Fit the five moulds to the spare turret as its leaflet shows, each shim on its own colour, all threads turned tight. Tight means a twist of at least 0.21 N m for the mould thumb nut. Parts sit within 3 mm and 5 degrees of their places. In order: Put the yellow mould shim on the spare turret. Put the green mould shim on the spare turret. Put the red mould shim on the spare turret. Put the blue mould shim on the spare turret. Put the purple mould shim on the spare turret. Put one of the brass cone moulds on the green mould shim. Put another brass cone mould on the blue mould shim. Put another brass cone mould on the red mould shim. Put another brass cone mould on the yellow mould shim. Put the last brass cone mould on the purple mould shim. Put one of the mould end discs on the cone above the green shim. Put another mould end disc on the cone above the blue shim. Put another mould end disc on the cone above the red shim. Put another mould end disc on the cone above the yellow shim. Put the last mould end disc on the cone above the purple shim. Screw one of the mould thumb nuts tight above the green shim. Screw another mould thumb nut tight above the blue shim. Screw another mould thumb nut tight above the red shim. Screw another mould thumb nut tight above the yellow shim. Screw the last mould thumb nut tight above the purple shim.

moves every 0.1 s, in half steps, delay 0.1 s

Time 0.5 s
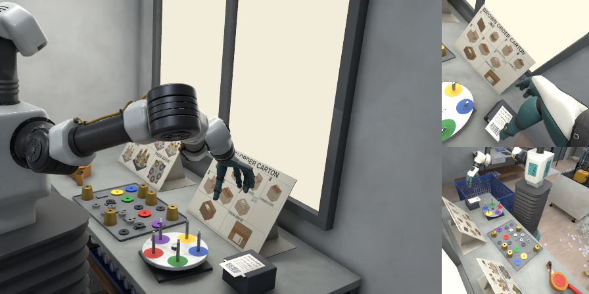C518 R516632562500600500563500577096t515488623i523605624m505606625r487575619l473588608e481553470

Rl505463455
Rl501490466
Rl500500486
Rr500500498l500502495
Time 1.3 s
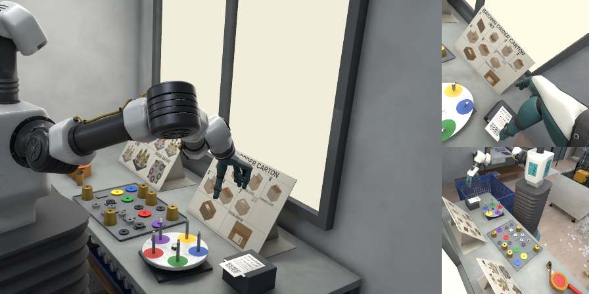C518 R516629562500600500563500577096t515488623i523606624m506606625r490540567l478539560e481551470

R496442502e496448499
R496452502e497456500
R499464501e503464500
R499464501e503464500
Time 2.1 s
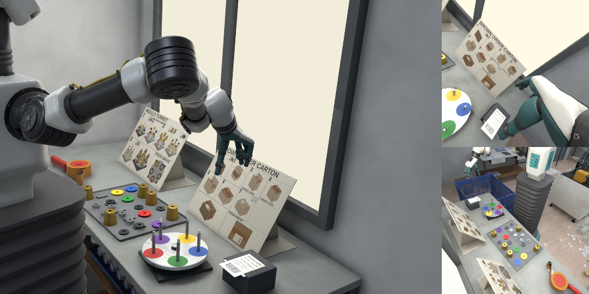C518 R516612562500600500563500577096t515488623i523606624m506606625r490540566l478539560e480532471

hold
hold
hold
hold
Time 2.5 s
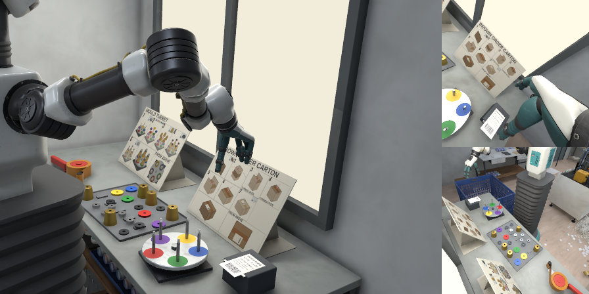C518 R516611562500600500563500577096t515488623i523606624m506606625r490540566l478539560e480528472

hold
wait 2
R500494497
R505494494500502497500
R509494490501502496500
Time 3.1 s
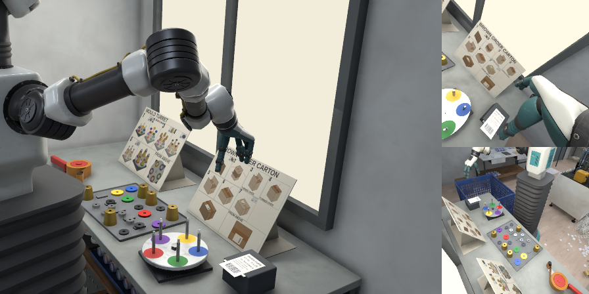C518 R516610562500600500563500577096t515488623i523606624m506606625r490540566l478539560e480529471

R511496485503502494500
R512496481501502496500
R514496478501504496500
R517496478501504493500
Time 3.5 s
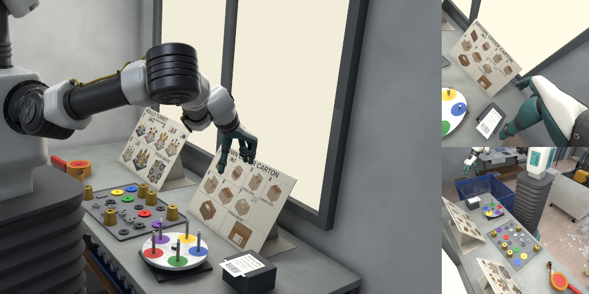C518 R519610559503600501565497576096t515488623i523606624m506606625r490540566l478539560e481535466

R517500478501504493500
R514502478500504494500
R513504477500504494500
R510508477500504494500
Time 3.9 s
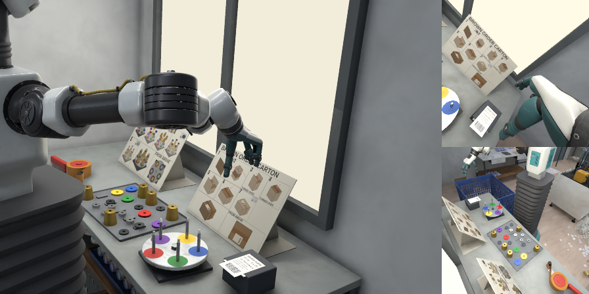C518 R523611554507600501567494574096t515488623i523606624m506606625r490540566l478539560e481550457

R507512480501504496500
R505514483
R501516487499502499500
R497518495e489596501
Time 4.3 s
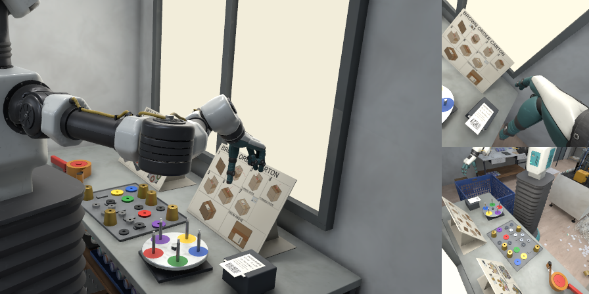C518 R525613550509600502568492573096t515488623i523606624m506606625r490540566l478539560e480567453

R493518499e490592508
R488518505499500501500e487602518
R484520509499498504500
R481520512499496504500
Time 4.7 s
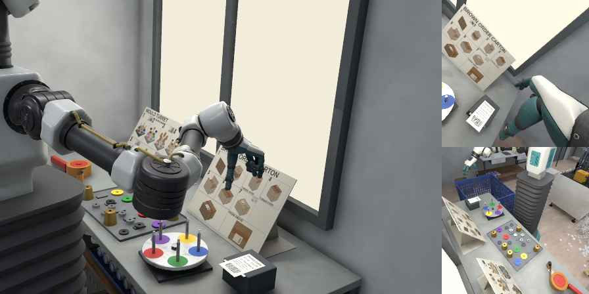C518 R523618548509600501568493573096t515488623i523606624m506606625r490540566l478539560e478592456

R480518517499496504500
R476514521499496504500
R473512524497494506500
R473510524497492506500
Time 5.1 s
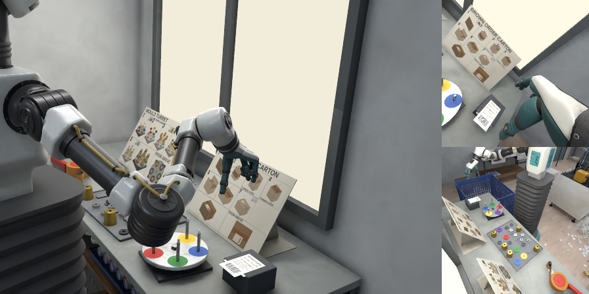C518 R519622551505600501567496575096t515488623i523606624m506606625r490540566l478539560e474609465

R474508525499492504500
R476506524499494504500
R474504523499494504500
R477502520500494503500
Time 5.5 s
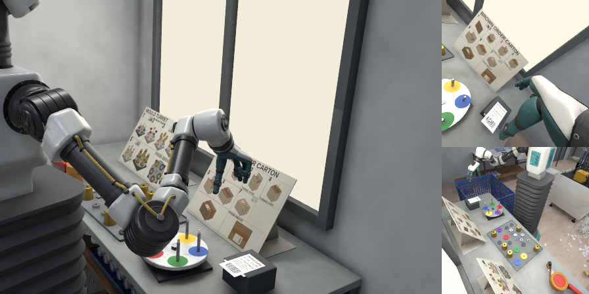C518 R514624556502600500563499578096t515488623i523606624m506606625r490540566l478539560e471619475

R481500518500494503500
R485500514
R489498509499498501500
hold
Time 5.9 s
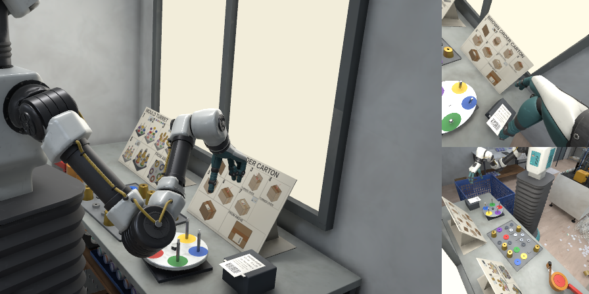C518 R511624558500600500560500580096t515488623i523606624m506606625r490540566l478539560e469622479

hold
hold
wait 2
R496496504
R496494504
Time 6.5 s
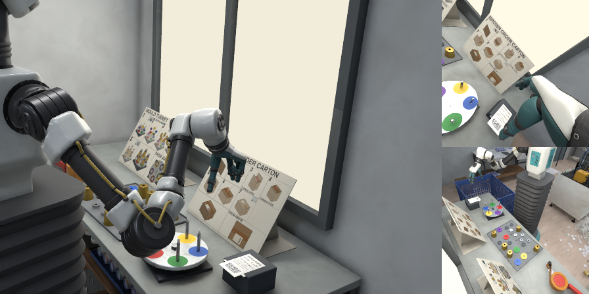C518 R511624559500600500560500580096t515488623i523606624m506606625r490540566l478539560e469623481

hold
hold
hold
B500502501
B501508502
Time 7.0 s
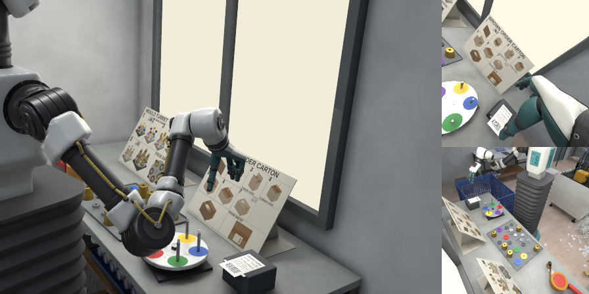C518 R511624559500600500560500580096t515488623i523606624m506606625r490540566l478539560e469624482

B502518504
B503528506
B503538509
R491496510 B504546511
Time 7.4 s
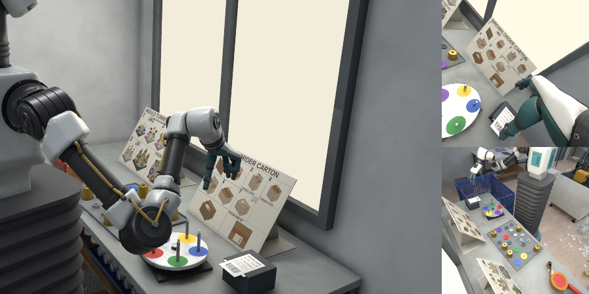C518 R506624564500600500559500580096t515488623i523606624m506606625r490540566l478539560e464624488

B504553513
B505558514
B505563515
B506567516
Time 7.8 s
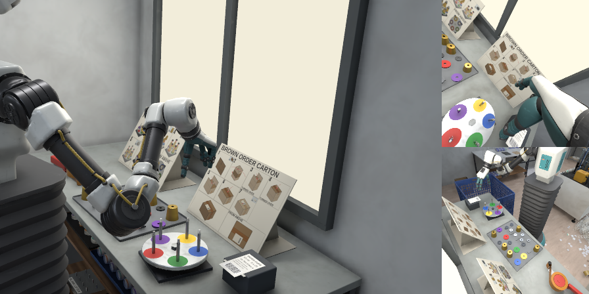C518 R485624588500600500556500583096t515488623i523606624m506606625r490540566l478539560e445624512

B506569517
B506571517
B505569517
B505568516
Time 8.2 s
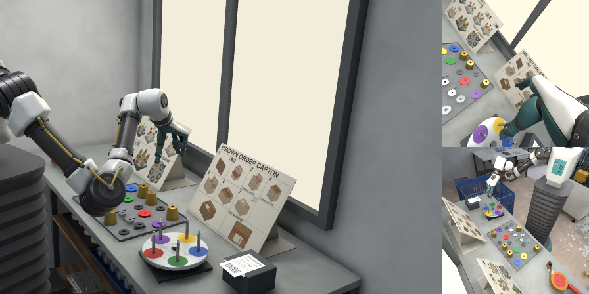C518 R461624614500600500552500586096t515488623i523606624m506606625r490540566l478539560e425624536

B505565515
B505561514
B505555514
B504548512
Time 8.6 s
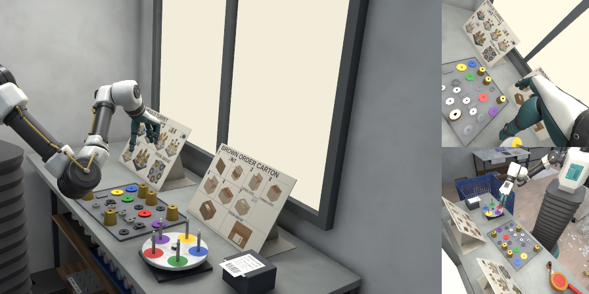C518 R440624634500600500548500588096t515488623i523606624m506606625r490540566l478539560e410623551

B503540510
B504532506
B503523505
B501513503
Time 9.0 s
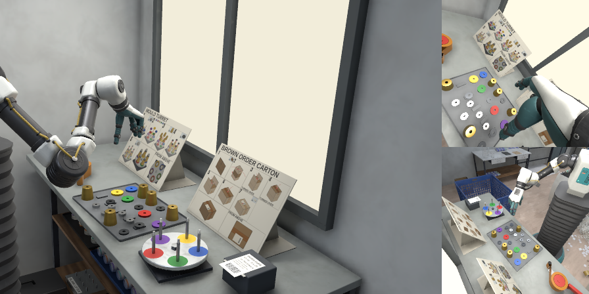C518 R424624650500600499546501589096t515488623i523606624m506606625r490540566l478539560e397622562

hold
hold
hold
hold
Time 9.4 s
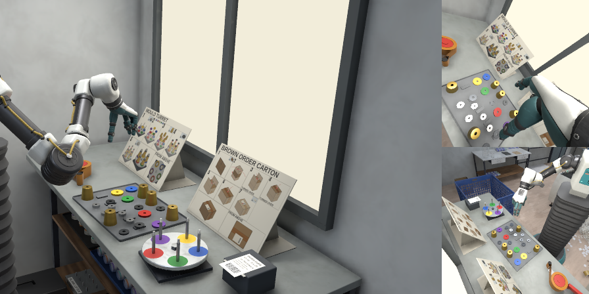C518 R420624651500600500545500589096t515488623i523606624m506606625r490540566l478539560e395621563

hold
hold
hold
hold
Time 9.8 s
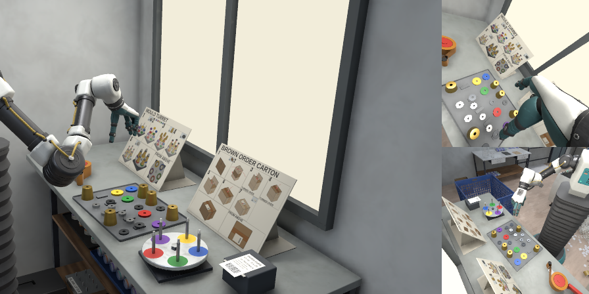C518 R421624651500600500545500589096t515488623i523606624m506606625r490540566l478539560e394622564

hold
R489500525500494500500t500503501i500496501m500496500
R477502555500488500500t500512501i500485501m500488500
R468508584500484500500m500488500
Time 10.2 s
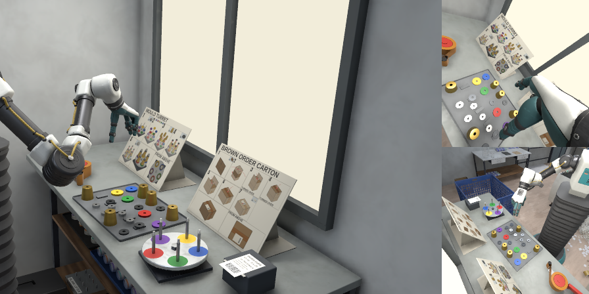C518 R420624654500600500543500590096t515490624i523602625m506604625r490540566l478539560e389628576

R464516597500482500500t500512500i501489500m500488500
R461528600501480499500t500511500m500488500
R463540598501480499500t500506500i500495500m500495500
R465554590500480497500t500506500i500496500m500495500
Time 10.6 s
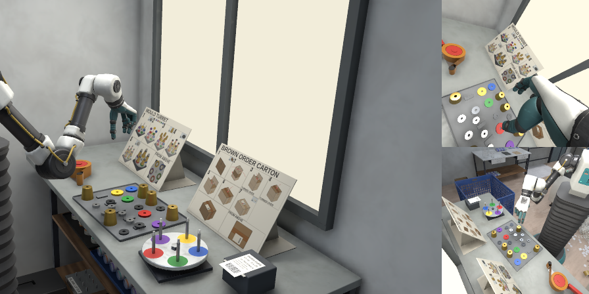C518 R415628671499600500533500594070t515504624i524588626m506589625r490540566l478539560e376634599

R470566581499480499500i500496500m500497500
R473580572501480499500t500509500i500497500m500495499r500500499l501500499
R478590561501480499500t500501500i499500500m500499500r500500499
R480600549501480499500i500499500r499500500
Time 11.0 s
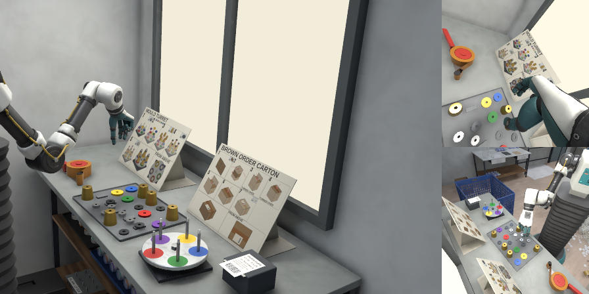C518 R409643689500600500518501598055t515513624i524583626m506583625r490540566l479539560e361635613

R484604539501480499500r500500501
R487608529501480501500
R490610520501480501500
R494610513501480499500
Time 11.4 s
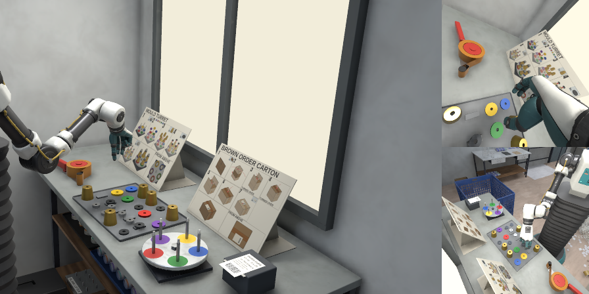C518 R406663697499600499504501600058t515510624i524583626m506584625r490540566l479539559e358636613

R493612507501480499500
R495608503501484499500i500501500
R497598500503490500500
R499570499
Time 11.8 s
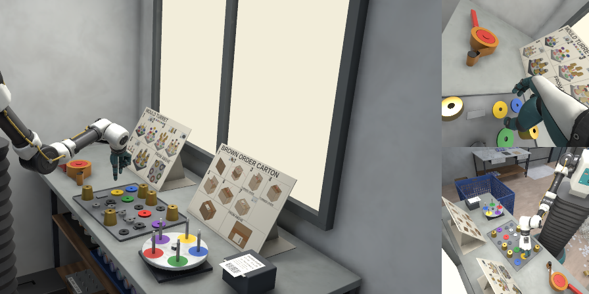C518 R405686699500600499491501600058t515510624i524583626m506584625r490540566l479539559e359635613

R497534497
R497506497
hold
hold
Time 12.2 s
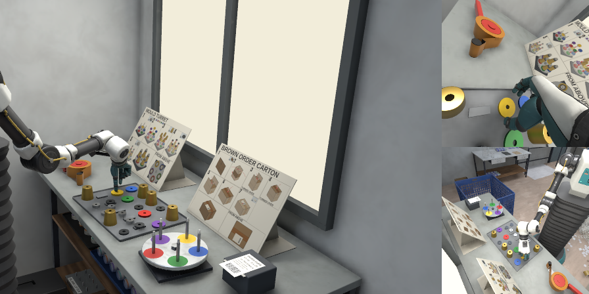C518 R406693699500600500491500600059t515510624i524584626m506584625r490540566l479539559e359635613

hold
hold
hold
R497496495
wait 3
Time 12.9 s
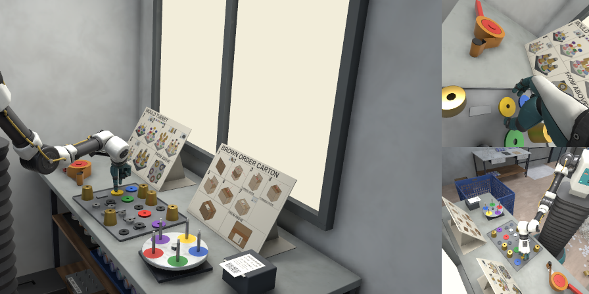C518 R406693699500600500491500600059t515510624i524584626m506584625r490540566l479539559e359636612

R497506500499498499500
R497514500
R497518500
R496514499
R496510499
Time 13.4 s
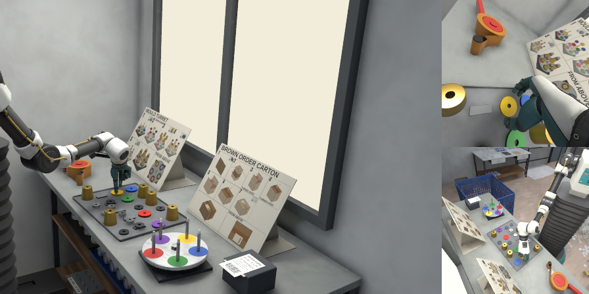C518 R406695699500600500490500599059t515510624i524584626m506584625r490540566l479539559e360635614

R496508499
R497508497
R497506497
R497508497
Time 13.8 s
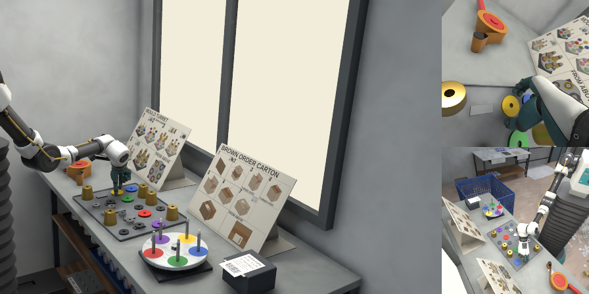C518 R406698699500600500490500599059t515510624i524584626m506584625r490540566l479539559e360635614

R497508497
hold
hold
Rt500505500i500495500m500495500
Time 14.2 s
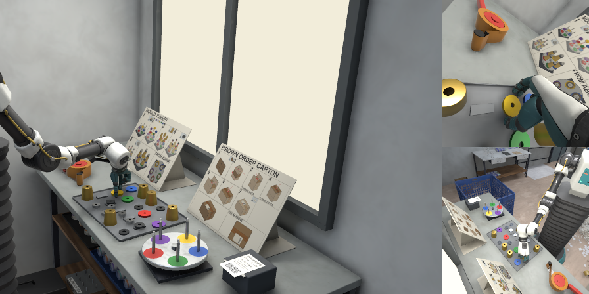C518 R406699699500600500490500599058t515510624i524583626m506583625r490540566l479539559e360634614

hold
Rt500505500m500495500
Rt500504500i500495500m500495500
Rt500504500i500495500m500495500
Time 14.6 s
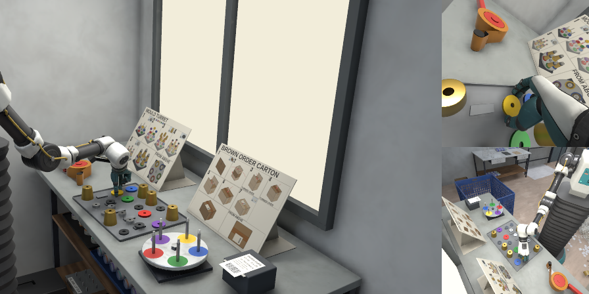C518 R406699699500600500490500599049t515515624i524580626m506577625r490540566l479539559e360634614

Rt500504500i500495500m500495500
Rt500499500i500494500m501500500
Ri500494500m500501500
Ri500494500
